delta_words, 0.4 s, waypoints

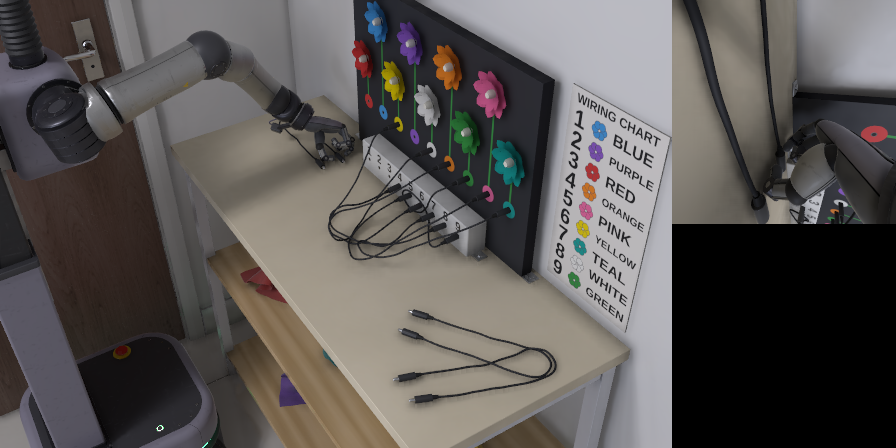R -45 1011 1531, 32 77 -54, 89 -5 45, 13, tips 14 22 91, 14 57 92, 6 36 62, -8 34 55. Base. Camera 1013, -3 62 79, 100 6 0

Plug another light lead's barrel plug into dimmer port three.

R right 1 down 3 tipaway 0 close 8t501505500i501495499m500500500r500500499 B500500500
